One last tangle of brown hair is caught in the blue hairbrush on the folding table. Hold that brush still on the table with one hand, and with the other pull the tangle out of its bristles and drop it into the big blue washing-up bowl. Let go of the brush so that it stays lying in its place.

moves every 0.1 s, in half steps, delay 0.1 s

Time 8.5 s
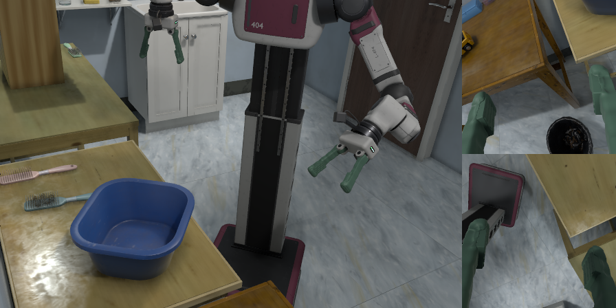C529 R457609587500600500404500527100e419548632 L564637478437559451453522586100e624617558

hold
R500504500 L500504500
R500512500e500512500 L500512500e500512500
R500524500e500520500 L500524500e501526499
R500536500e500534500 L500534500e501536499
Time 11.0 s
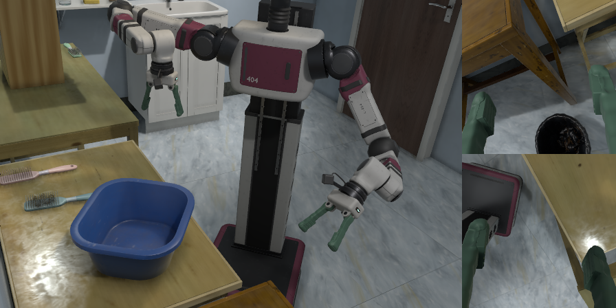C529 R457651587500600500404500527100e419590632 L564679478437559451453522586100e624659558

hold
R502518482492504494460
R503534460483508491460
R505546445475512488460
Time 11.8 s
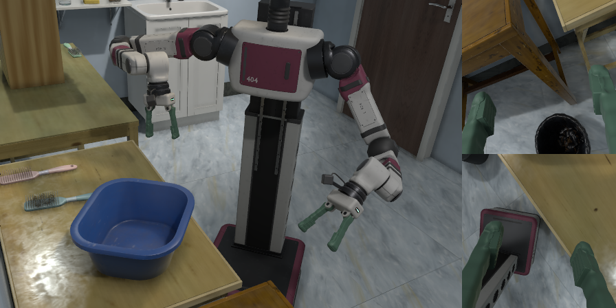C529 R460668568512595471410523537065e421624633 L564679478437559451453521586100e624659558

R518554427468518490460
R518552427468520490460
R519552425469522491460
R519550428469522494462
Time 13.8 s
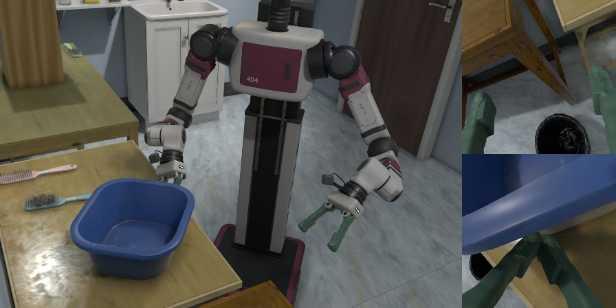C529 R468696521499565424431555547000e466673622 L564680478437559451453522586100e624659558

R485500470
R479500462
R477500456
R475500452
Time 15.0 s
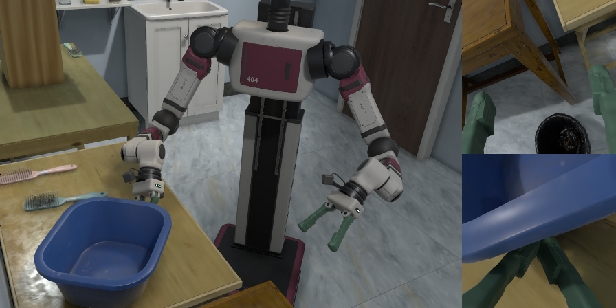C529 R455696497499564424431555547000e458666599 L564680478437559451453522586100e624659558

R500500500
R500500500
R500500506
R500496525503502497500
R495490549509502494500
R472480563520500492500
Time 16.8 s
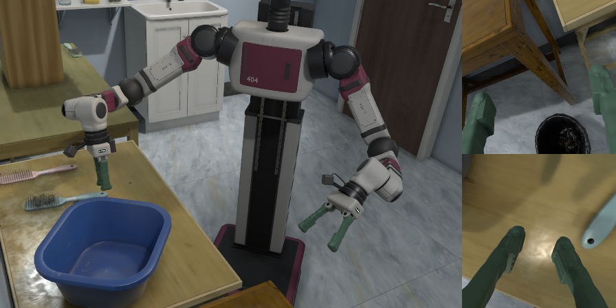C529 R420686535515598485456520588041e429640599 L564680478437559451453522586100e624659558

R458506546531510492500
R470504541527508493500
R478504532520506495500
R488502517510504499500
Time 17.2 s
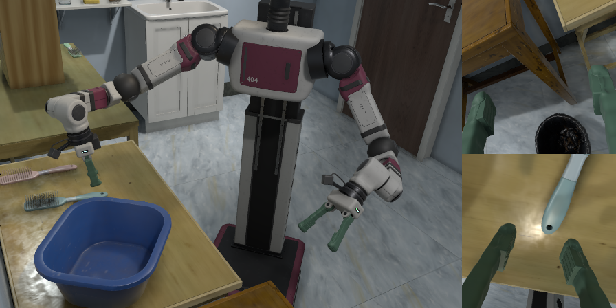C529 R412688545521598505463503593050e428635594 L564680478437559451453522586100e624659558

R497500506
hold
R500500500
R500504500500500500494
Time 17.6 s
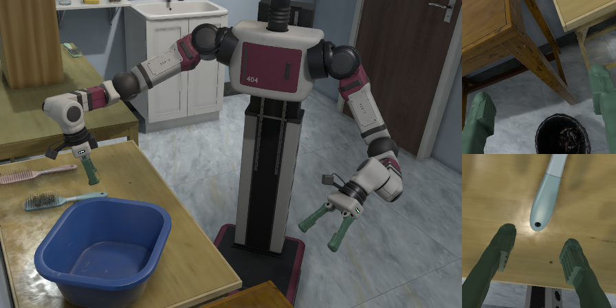C529 R411688546521597508465500593050e428635594 L564680478437559451453522586100e624659558

R497524500
R497546500
R497556500
R497556500
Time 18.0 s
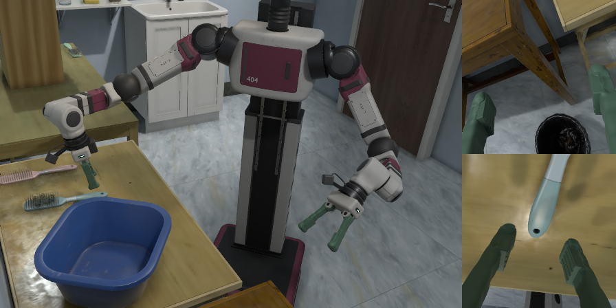C529 R411695546522597508465500594049e430637592 L564680478437559451453522586100e624659558

R500546500
R500534500
R500518500
hold
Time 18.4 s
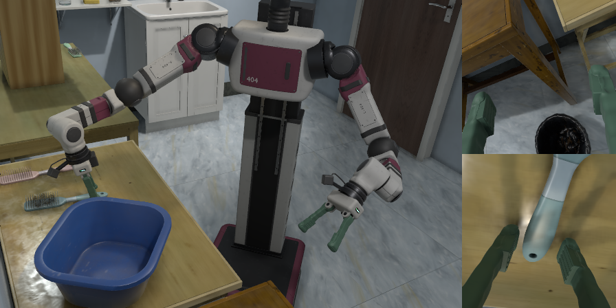C529 R410704546522597508465500594044e432638590 L564680478437559451453522586100e624659558

hold
R500498500500500500460
R500498500500500500460
R500500500500500500460
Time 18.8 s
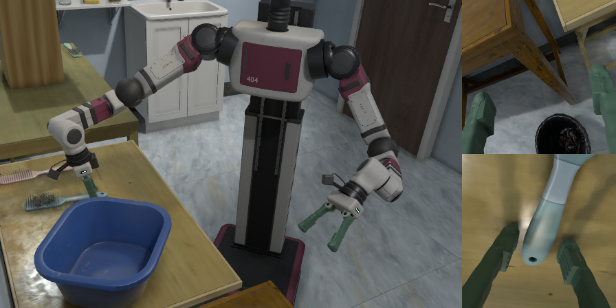C529 R411704546521597508464500593042e432638590 L564680478437559451453522586100e624659558

R499500501500500500460
R500500500500500500464
hold
hold
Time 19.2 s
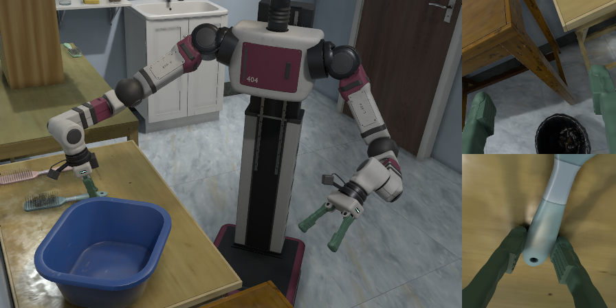C529 R410704546521597508465500594028e432638590 L564680478437559451453522586100e624659558

hold
hold
hold
hold
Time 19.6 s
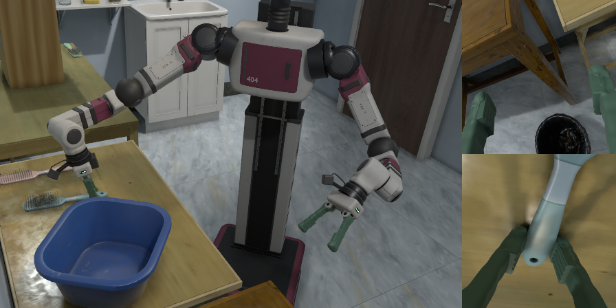C529 R410704546521597508465500594027e432638590 L564680478437559451453522586100e624659558

hold
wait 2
R521488490 L487500510501508499460
R544478479500502500500 L469498519503518497460
R565484470500504500500 L456498526504526496460
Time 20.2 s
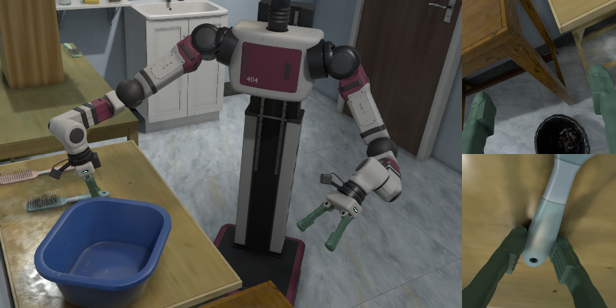C529 R415702544521597508465500594027e433640591 L560679480434561455459521589100e622660557

R584494463500506500500 L447498532506532497500
R590500460500508500500 L442498535506534497500
R590500460501508499500 L442498535504534496460
R590498460500510497500 L442498537503536497460
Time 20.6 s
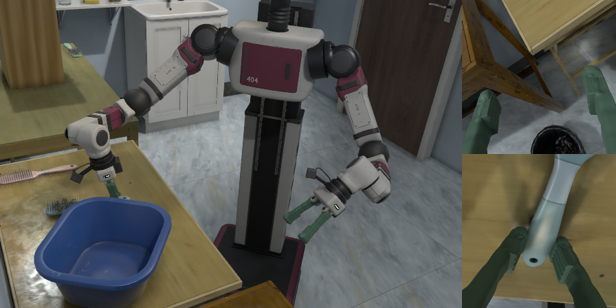C529 R434701535521598507470500595027e439647589 L548679487427564475483519597080e613661552

R588498459499512499500 L440498536504536499460
R588500459500512500500 L440498536506534497460
R591500459500512500500 L442498537504534496460
R590500460499514499500 L442496537504534496460
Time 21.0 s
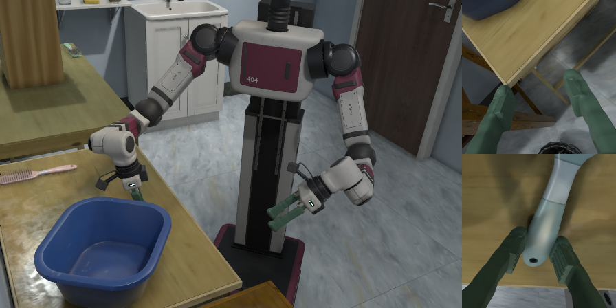C529 R454701526522598505479500598027e449653583 L535679495425566497510516598045e602661547

R588498459499516499500 L446496536504532496460
R588498459500516500500 L459496529503526497465
R590500460500516500500 L473498521501520499500
R590498460499516499500 L487498513
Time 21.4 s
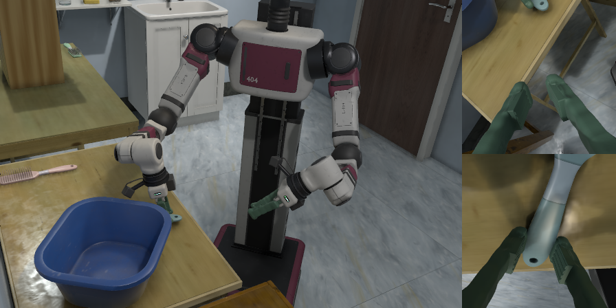C529 R474701517522597502492500600027e462655575 L525678502427567513530514594009e593659544

R588498459499518499500
R578502463500516500500
R565506470500514500500
R544512479497510500500
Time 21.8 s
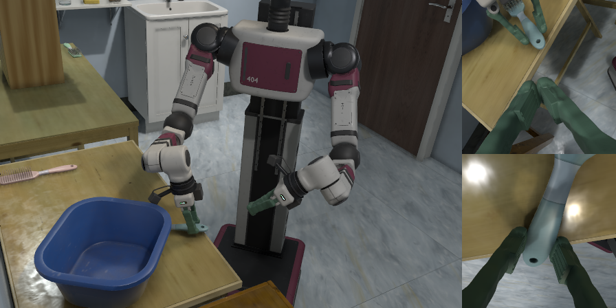C529 R492702509523597500504499600027e473654569 L525678502427567514531514594000e592659544

R523516489497506500500
R509510497500502500500
hold
R500500500
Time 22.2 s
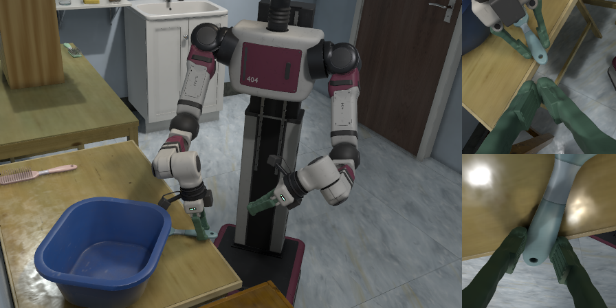C529 R495704507522597499507500600027e476654568 L525678502427567514531514594000e592659544

hold
R500500500500500500519
hold
hold
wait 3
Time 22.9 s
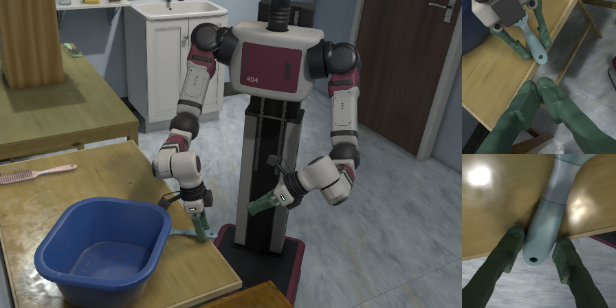C529 R495704507522597499507500600041e476654568 L525678502427567514531514594000e592659544

hold
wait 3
R500494500
R499472499499500499500
R493450498496500499500 L496500501501500499500
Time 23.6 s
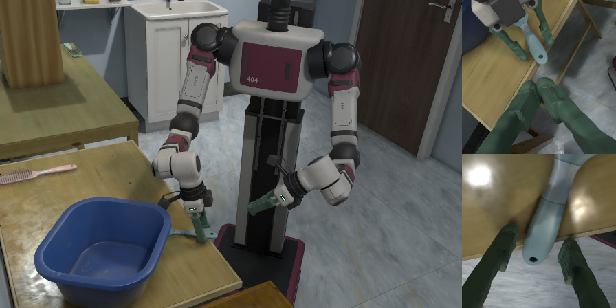C529 R495703507523597499507500600046e475654568 L525678502427567514531513594000e592659544

R480438505489500500500 L476506504503500497500
R466440511479502501500 L450512506506498497500
R453464515473504504500 L428516509506496494500
R447488515469504508486 L414520512509494492500
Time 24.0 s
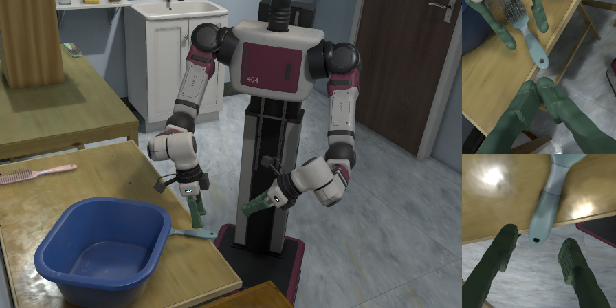C529 R489690508522597486508513599046e470658574 L517680503429568516530510595000e584659544

R449498513467504509500 L409524513509492489500
R452498511469506511500 L409524513506492489500
R453496509470506512500 L411522514504490490500
R453496509469506514500 L415520516503488489500
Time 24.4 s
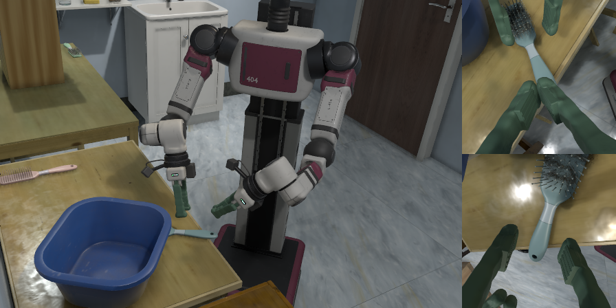C529 R478689511513592462510537593040e463664588 L497685506433573516526502597000e568655544

R452494511469506514500 L432516513500490492500
R452492511469506514500 L452510508500492494500
R453494512469506514500 L475506503
R456494512469504514500
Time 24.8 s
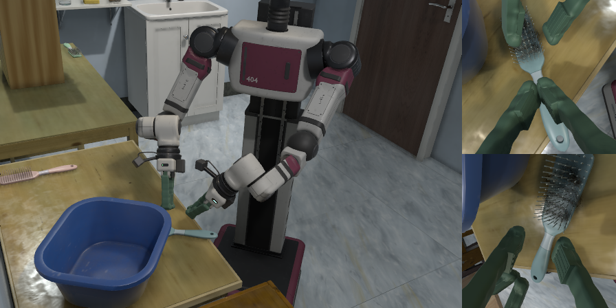C529 R467688514502581441509559581032e458667603 L483688509437576513520499598000e560651544

R463494511474502511500
R470496510483500508500
R484500504490500504500
R494502500 L500500500
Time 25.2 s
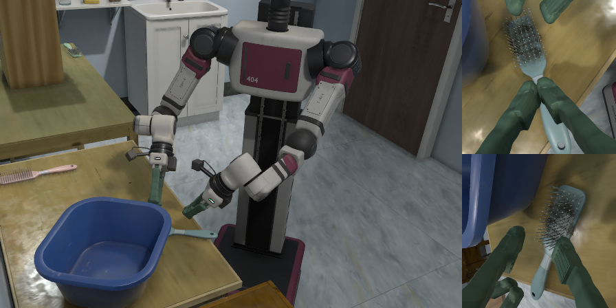C529 R460687516496570428504572570032e455667612 L483689509437576513519499598000e560651544

hold
hold
L496526501
L492552500
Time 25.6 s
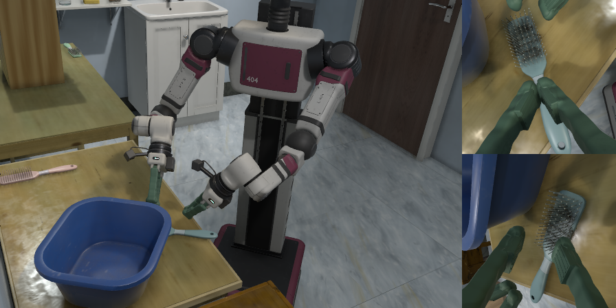C529 R459687516496569428505572569032e455667612 L483689508436576513519500598000e559651544

L492554500499498499500
L496542499
L500532500
L500522500
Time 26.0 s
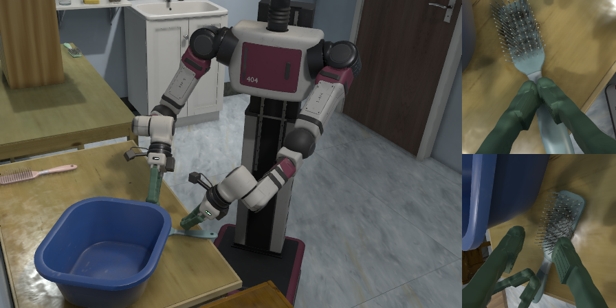C529 R459687516496569428505572569032e455667612 L481700509437577512518500598000e558649544

L500512500
L501508501500500500500
hold
hold
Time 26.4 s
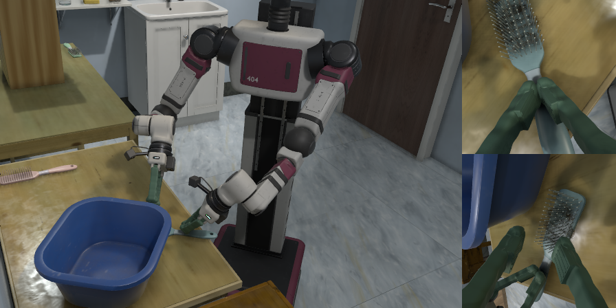C529 R459687516496569428505572569032e455667612 L481702509436576512518500598000e558649543

R501522499
R501544496
R501554496
R501554496
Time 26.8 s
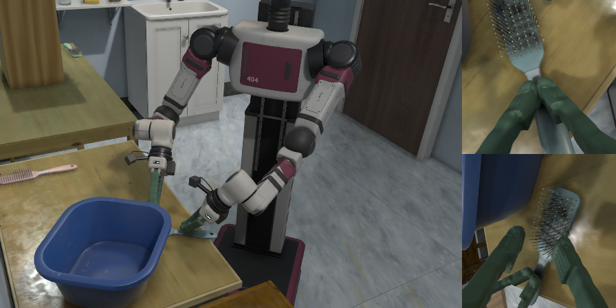C529 R460693516496569428505572569032e459670614 L481702509436576512518500598000e558649543

R501542496
R500528497
R499514499
hold
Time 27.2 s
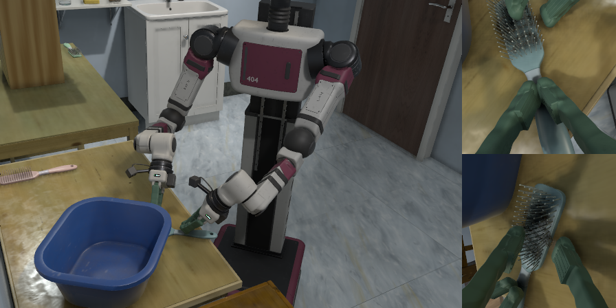C529 R460701515496569428505573569031e462671614 L481702509436576512518501598000e558649543

hold
R496504490
R495502483
R496502482
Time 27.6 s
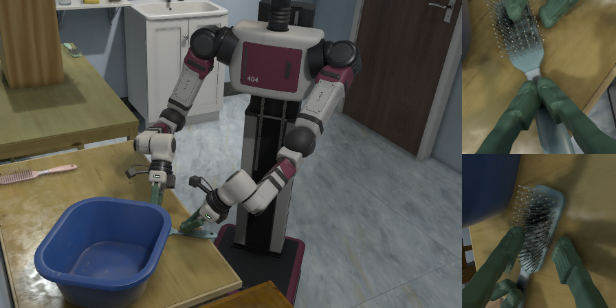C529 R459701514496569428505572569032e462671613 L481702509436576511518501598000e558649543

R497502486
R500500492
R500496494
R500492497
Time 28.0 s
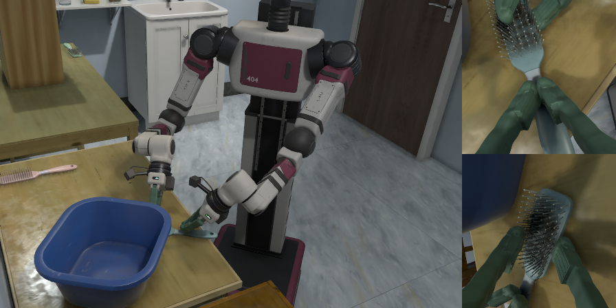C529 R459700512496569428505572569032e462670611 L481702509436576512518500598000e558649543

R499492499
R499492499
R499492501500498500468
R500500506
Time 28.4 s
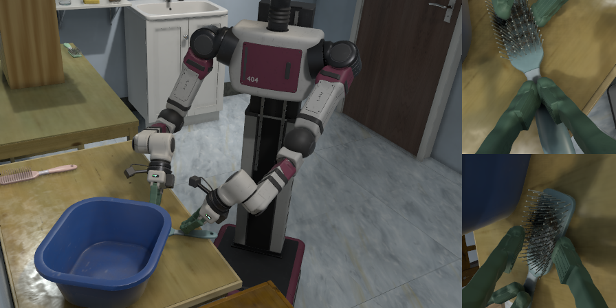C529 R459698513496569428504572569032e461670611 L481702509436576512518500598000e558649543

R500510508
R500514508
R500516508
hold
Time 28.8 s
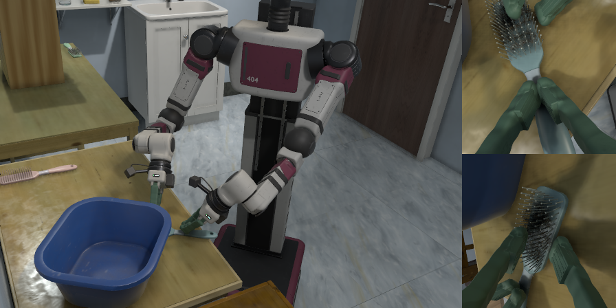C529 R459701515496569428504572569018e461671614 L481702509436576512518500598000e558649543

hold
hold
R499504499
hold
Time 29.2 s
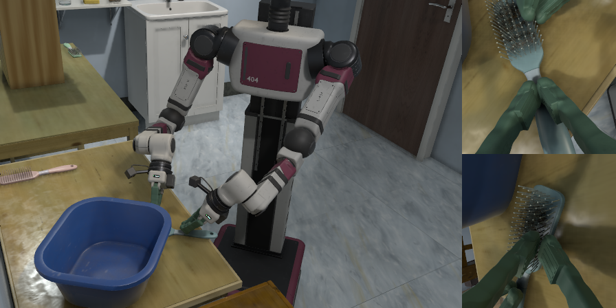C529 R460701515496569428504573569001e461671614 L481702509436576512518500598000e558649543

hold
R499500501
R497494503
R499482504
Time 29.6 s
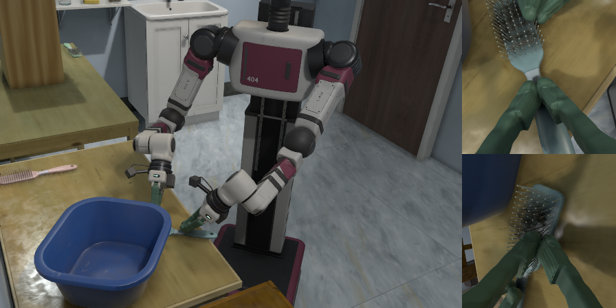C529 R460700515496569428504572569000e461671614 L481701509436576512519500598000e558649544

R497466506
R498448507503500500500
R500438506
R499432499504498499500
